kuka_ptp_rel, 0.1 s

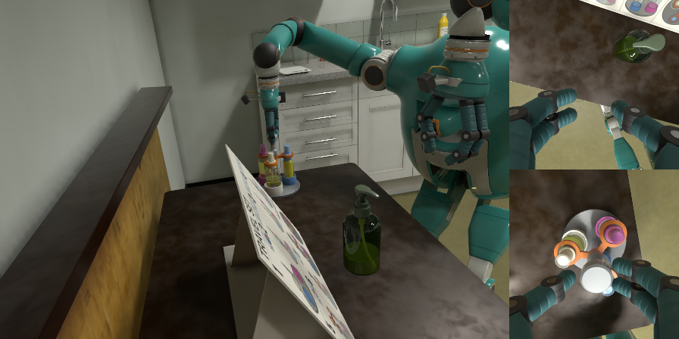R joints 20 116 9 116 -69 81 -11, 405 -394 175, 1 -2 -100, -71 -70 1, 37, tips 0 -28 145, 12 27 147, -12 26 146. L joints 119 65 -60 99 -76 102 -45, 513 149 280, 9 -8 -99, -33 -94 5, 35, tips 0 27 145, 12 -26 146, -12 -25 146. Torso joints 382. Base. Camera 1116 398 527, -57 -72 -39, -75 65 -11

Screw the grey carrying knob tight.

R: PTP_REL {A1 -1.33, A2 0.73, A3 0.69, A4 -0.41, A5 0.81, A6 -0.70, A7 -12.87}
R: GRIP(37.6)
L: PTP_REL {A1 -0.04, A2 0.06, A3 0.01, A4 -0.01, A5 0.00, A6 -0.02, A7 -0.07}
L: GRIP(35.8)
